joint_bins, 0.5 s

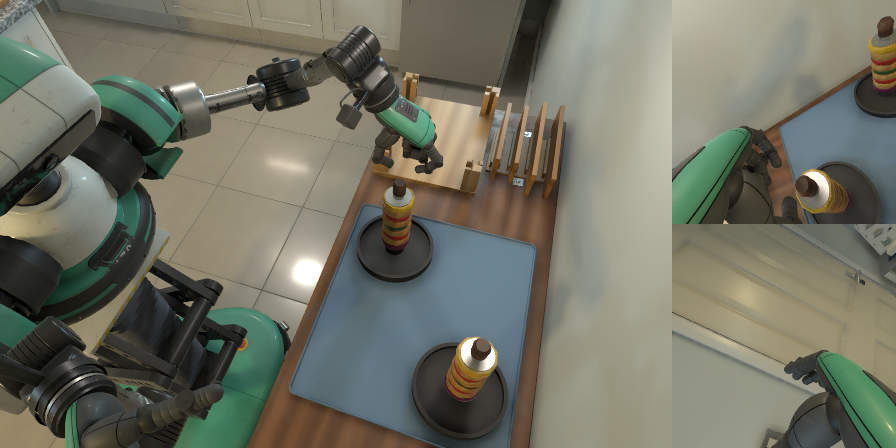R joints 51 -2 -1 139 -20 -87 100, 505 -250 460, 93 32 17, 34 -93 -11, 96, tips 15 -12 123, 21 106 124, 4 106 125, -13 107 122, -28 104 102. L joints 78 52 -35 102 61 -105 37, 537 280 250, -8 -4 -100, -99 -9 8, 22, tips 17 -21 107, 17 -72 108, 7 -44 69, -10 -41 61, -22 -40 55. Torso joints 230. Base. Camera 641 -253 855, -24 53 -82, 94 34 -6

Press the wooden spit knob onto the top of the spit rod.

128 128 129 128 129 128 128 255 128 128 128 128 128 128 128 128 128 128 128 128 128 128 128 104 158 165 99 159 172 124 85 128 130 130 127 126 130 128 127 129 128 128 130 128 128 129 128 128 128 128
